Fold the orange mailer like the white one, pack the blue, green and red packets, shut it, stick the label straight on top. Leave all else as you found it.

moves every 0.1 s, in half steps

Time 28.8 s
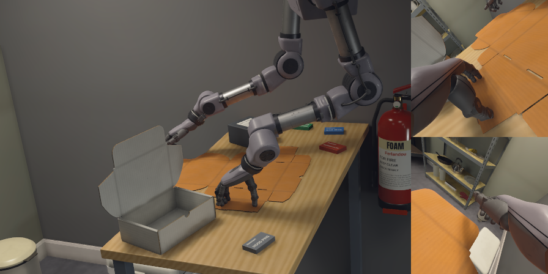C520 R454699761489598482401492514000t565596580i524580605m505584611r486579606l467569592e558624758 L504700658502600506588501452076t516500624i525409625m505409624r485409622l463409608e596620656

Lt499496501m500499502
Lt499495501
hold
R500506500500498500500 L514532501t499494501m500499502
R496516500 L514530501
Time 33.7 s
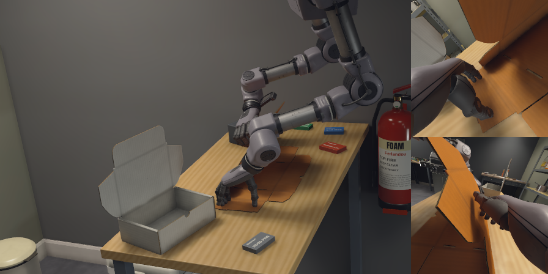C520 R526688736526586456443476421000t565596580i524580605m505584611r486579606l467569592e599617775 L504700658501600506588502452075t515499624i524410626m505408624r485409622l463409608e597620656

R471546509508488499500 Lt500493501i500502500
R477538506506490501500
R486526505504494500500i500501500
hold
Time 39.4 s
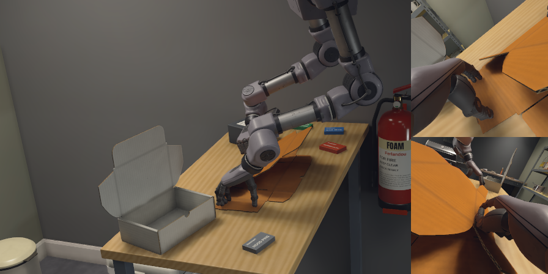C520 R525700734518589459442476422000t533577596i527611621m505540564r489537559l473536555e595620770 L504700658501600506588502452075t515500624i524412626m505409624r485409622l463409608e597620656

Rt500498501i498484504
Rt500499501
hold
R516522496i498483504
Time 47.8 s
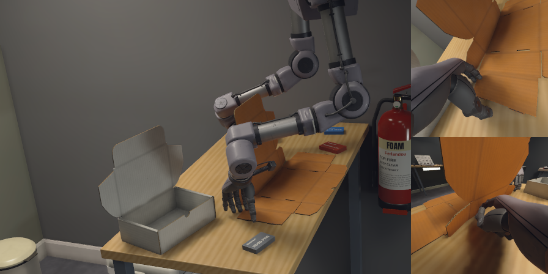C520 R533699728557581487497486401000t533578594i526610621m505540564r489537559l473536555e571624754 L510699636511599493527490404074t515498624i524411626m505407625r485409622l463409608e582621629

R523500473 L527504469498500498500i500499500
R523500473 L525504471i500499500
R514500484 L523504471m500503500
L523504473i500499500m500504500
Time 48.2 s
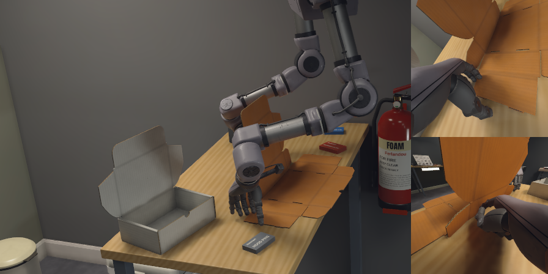C520 R537699723557581486496486401000t533578594i526610621m505540564r489537559l473536555e575623749 L514699630511599493527490404075t515498624i524409625m505406625r485409622l463409608e585618623

L516504482
Lm500505500
Lm500506500
hold
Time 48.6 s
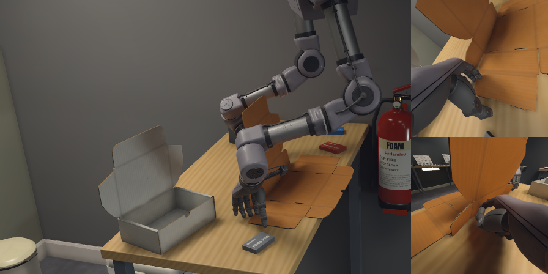C520 R537699723557581486496486401000t533578594i526610621m505540564r489537559l473536555e575623750 L516699628511599493527490404075t515498624i525409625m505406625r485409622l463409608e587617620

R498500500 L504502498t500503500i500497500m500504500r500497500l499498499
R491490509 L504490498t500506500i501492500m500500499r499494500l499495498
R484478522500502500500 L502474500498502500500t500507500i501490500m500497500r499492500l499494497
R478464539503510506500 L488450499500506504500i501494500m500494500
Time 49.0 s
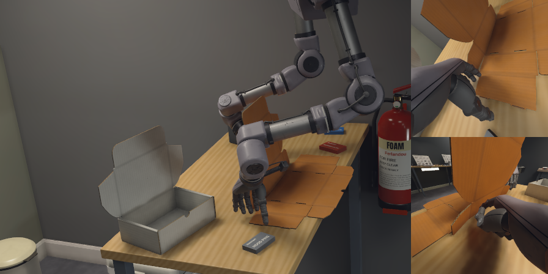C520 R534696726557581486495486401000t533578594i526610621m505540564r489537559l473536555e574624751 L516695628510599492525490404087t515505624i525400625m505405625r485402622l462406607e588616619

R479454550503518510500 L471436495503510510500i500499500m500495500
R491458547504522516500 L459436490506516515500i500502500m500497500
R505466544506526519500 L451442491506520517500
R514472539506530521500 L457456492503516514500
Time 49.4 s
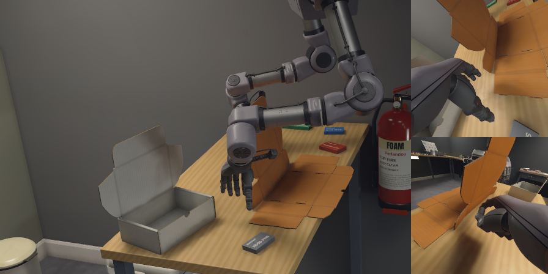C520 R533687736543588480479489403000t533578594i526610621m505540564r489537559l473536555e587622762 L507681626499600495514495401089t515506624i525401626m505401625r484400622l462406607e586613611

R516474537506528521500 L474474497503510508500
R516474537506528521500 L488488499
R514474535504528524500 L496498498500502502500
R514474535506528523500
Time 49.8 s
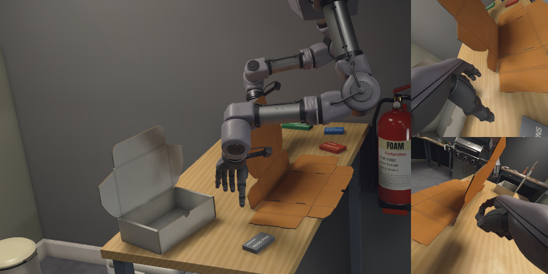C520 R535682744523595478461488409000t533578594i526610621m505540564r489537559l473536555e604615773 L504679626496600496511496401089t515506624i525401626m505401625r484400622l462406607e583612609

R516472537506530521500
R514474535506530521500
R514474535506528523500
R514474535506528523500
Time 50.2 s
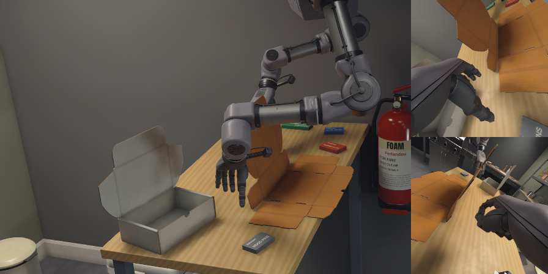C520 R537676752502598480444484418000t533578594i526610621m505540564r489537559l473536555e620603784 L504679626496600496511497401089t515506624i525401626m505401625r484400622l462406607e583612609

R516476535506528521500
R511478529506524519500
R508484521504518516500
R505492512503510510500
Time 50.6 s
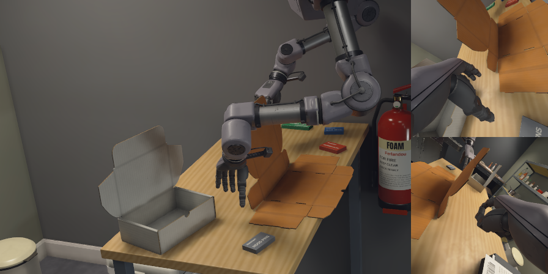C520 R539671757487598484434479428000t533578594i526610621m505540564r489537559l473536555e629591790 L504679626496600496511496401089t515506624i525401626m505401625r484400622l462406607e583612609

R503498506
hold
hold
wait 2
B498501499
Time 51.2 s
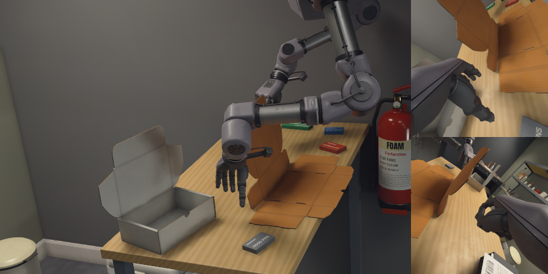C520 R539671758486598485434479428000t533578594i526610621m505540564r489537559l473536555e630590790 L504679626496600496511496401089t515506624i525401626m505401625r484400622l462406607e583612609

B492506495
B482512490
B473519485
B464525481
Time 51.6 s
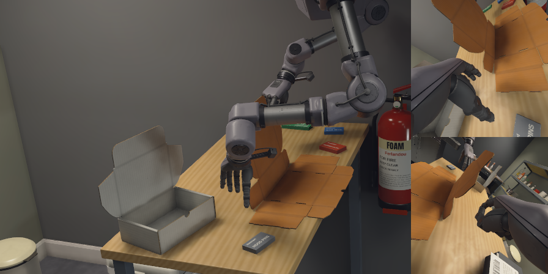C520 R547671755486598485432479430000t533578594i526610621m505540564r489537559l473536555e639590784 L508679624496600496508496400089t515506624i525401626m505401625r484400622l462406607e588612604

B458530477
B452533474
B448536471
B446539470
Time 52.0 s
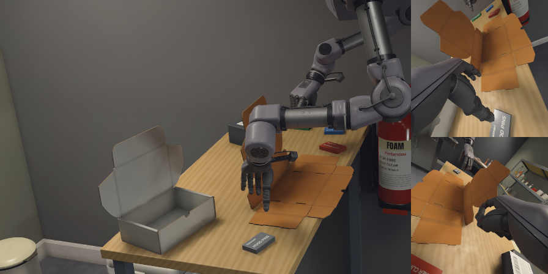C520 R571671743485598486427479435000t533578594i526610621m505540564r489537559l473536555e665590765 L523679615495600496501496400089t515506624i525401626m505401625r484400622l462406607e600612590

B447539470
L496498500 B447538470
B449536471
B454533474
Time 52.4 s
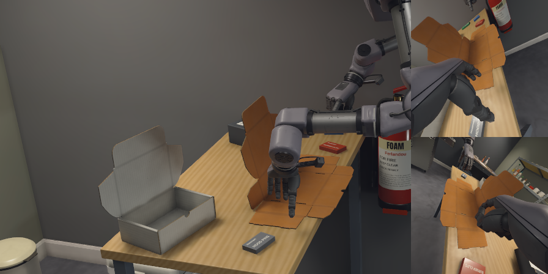C520 R598671727484598488421479442000t533578594i526610621m505540564r489537559l473536555e693590741 L538679604495600497492496400089t515506624i525401626m505401625r484400622l462406607e613612572

B459529477
B466524481
B474518485
B483512490
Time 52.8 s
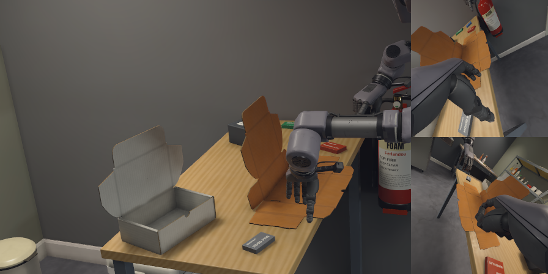C520 R615671714483598489418479447000t533578594i526610621m505540564r489537559l473536555e711590723 L548679595495600497486496401089t515506624i525401626m505401625r484400622l462406607e620612559

B492506495
hold
hold
hold
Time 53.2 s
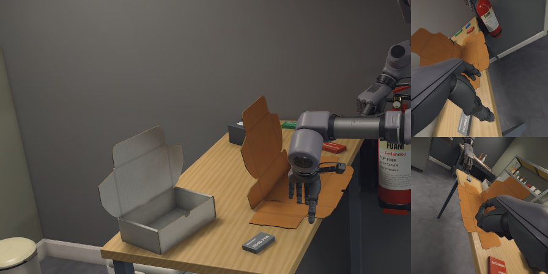C520 R616671713483598489417479447000t533578594i526610621m505540564r489537559l473536555e713590720 L548679595495600497485496401089t515506624i525401626m505401625r484400622l462406607e621612557

hold
hold
R500510500 L496504517500502502500
R500524500500498500500 L492510537502502502500
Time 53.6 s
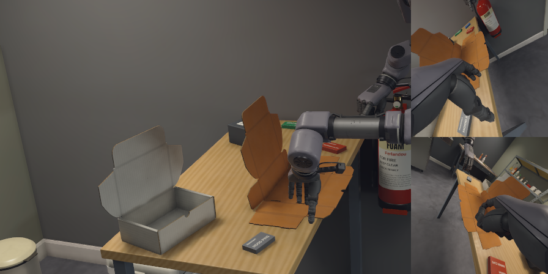C520 R616672713483598489417479447000t533578594i526610621m505540564r489537559l473536555e712590720 L548679596494600497484496401089t515506624i525401626m505401625r484400622l462406607e621613559

R498542500 L485518566502504504500
R498552498 L481524586503506506500
R500546498 L478526599505508508500
R502530500500498500500 L478526601505508508500
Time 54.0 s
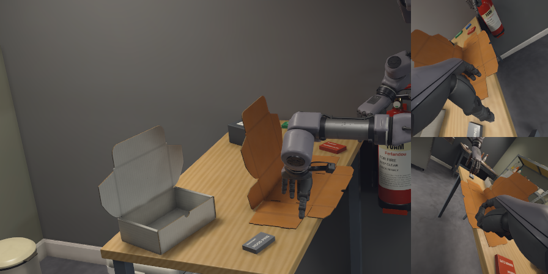C520 R616682713483598489418479447000t533578594i526610621m505540564r489537559l473536555e709595718 L544684613490600501480499402089t515506624i525401626m505401625r484400622l462406607e619622579

R502516498 L476526601505508508500
L476526599503508508500
L478526599503508508500
L478528599505508506500
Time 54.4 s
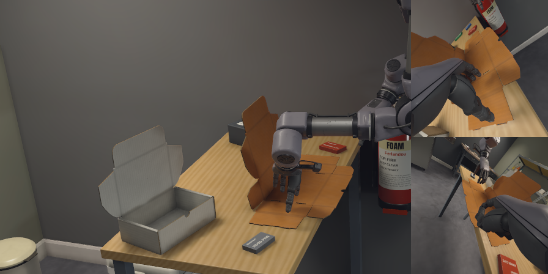C520 R616684712483598489418479446000t533578594i526610621m505540564r489537559l473536555e708596717 L539690635485599504474500403089t515506624i525401626m505401625r484400622l462406607e614625603

L481528584505506506500
L485528566503504506500
L494530537
L497528512
